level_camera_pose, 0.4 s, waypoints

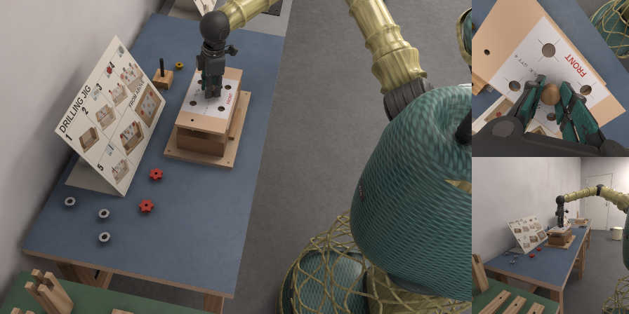R -10 938 995, -2 100 0, 30 0 -95, 29. Base. Camera 1115, 6 79 61, 100 -7 0
R498734499498600500530500405029 B500500500

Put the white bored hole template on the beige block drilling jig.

R498735500498600500530501405000
